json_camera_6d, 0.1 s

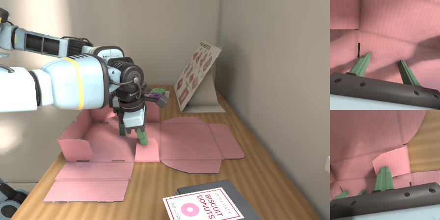R -62 89 700, 17 82 54, 1 55 -84, 0. L -143 60 847, 0 94 35, 1 35 -94, 70. Base. Camera 368, 0 -94 -35
{"right": {"position": [-0.062, 0.089, 0.700], "rotation": [0.985, -0.152, -0.082, 0.015, 0.545, -0.838], "gripper": 0.000}, "left": {"position": [-0.143, 0.060, 0.847], "rotation": [1.000, -0.003, 0.009, 0.009, 0.349, -0.937], "gripper": 0.070}, "base": [0.000, 0.000, 0.000]}

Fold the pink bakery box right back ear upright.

{"right": {"position": [-0.060, 0.057, 0.675], "rotation": [0.989, -0.135, -0.055, 0.019, 0.494, -0.869], "gripper": 0.011}, "left": {"position": [-0.143, 0.067, 0.850], "rotation": [1.000, -0.002, 0.009, 0.009, 0.345, -0.939], "gripper": 0.070}, "base": [0.000, 0.000, 0.000]}
